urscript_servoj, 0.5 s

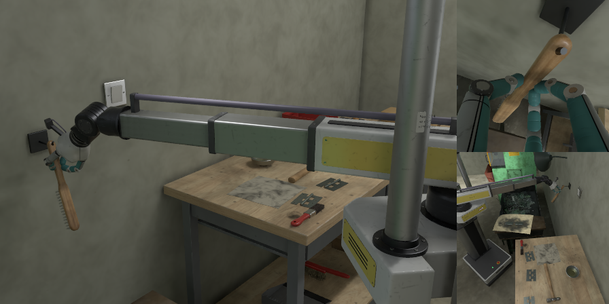R joints -62 204 222 -16 -44 118, 587 897 249, 51 54 -67, 67 -73 -8, 12, tips 0 -22 146, 6 8 142, -8 7 144. Torso joints 833. Camera -737 511 722, 94 -7 -33, -8 -100 -2
servoj([-1.0764, 0.204, 0.222, -0.2797, -0.7655, 2.0625])
rq_move(233)
set_thumb([0.000, -0.022, 0.146])
set_index([0.006, 0.008, 0.142])
set_middle([-0.008, 0.007, 0.144])
set_torso([0.833])

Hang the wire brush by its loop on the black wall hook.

servoj([-1.0750, 0.205, 0.222, -0.2727, -0.7675, 2.0566])
rq_move(216)
set_thumb([0.000, -0.028, 0.146])
set_index([0.012, 0.010, 0.143])
set_middle([-0.014, 0.010, 0.144])
